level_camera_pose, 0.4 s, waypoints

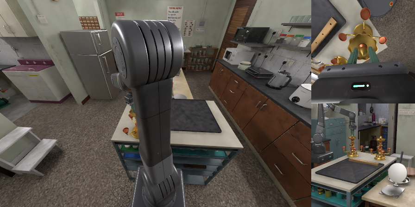R -124 443 509, 0 100 0, -62 0 -78, 33. Base. Camera 679, 0 61 79, 100 0 0
R469611377500600500438500422033 B500500500

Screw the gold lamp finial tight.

R469611377499600500528500404033
